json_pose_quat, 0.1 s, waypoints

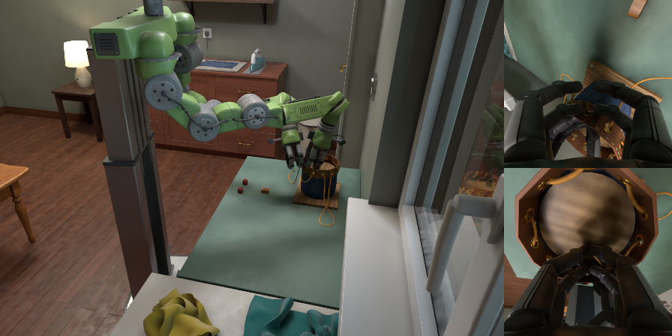R 575 -10 936, -27 -1 -96, 4 -100 0, 0, tips 19 -3 147, 18 7 148, -18 10 148, -18 -7 148. L 518 -19 922, 19 -50 -85, -4 86 -51, 14, tips 18 15 131, 18 -15 131, -18 -15 131, -18 15 131. Base. Camera 381 -1290 1638, -2 87 -49, 100 3 0
{"right": {"position": [0.575, -0.010, 0.936], "rotation": [0.001, 0.990, 0.020, -0.138], "gripper": 0.000, "thumb": [0.019, -0.003, 0.147], "index": [0.018, 0.007, 0.148], "middle": [-0.018, 0.010, 0.148], "ring": [-0.018, -0.007, 0.148]}, "left": {"position": [0.518, -0.019, 0.922], "rotation": [0.087, -0.046, 0.960, -0.263], "gripper": 0.014, "thumb": [0.018, 0.015, 0.131], "index": [0.018, -0.015, 0.131], "middle": [-0.018, -0.015, 0.131], "ring": [-0.018, 0.015, 0.131]}, "base": [0.000, 0.000, 0.000]}

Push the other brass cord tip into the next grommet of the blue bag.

{"right": {"position": [0.574, -0.011, 0.935], "rotation": [0.001, 0.990, 0.014, -0.139], "gripper": 0.001, "thumb": [0.019, 0.008, 0.142], "index": [0.018, -0.009, 0.140], "middle": [-0.018, -0.008, 0.140], "ring": [-0.018, 0.011, 0.139]}, "left": {"position": [0.518, -0.018, 0.922], "rotation": [0.091, -0.045, 0.959, -0.263], "thumb": [0.018, 0.016, 0.130], "index": [0.018, -0.015, 0.130], "middle": [-0.018, -0.015, 0.130], "ring": [-0.018, 0.015, 0.130]}}
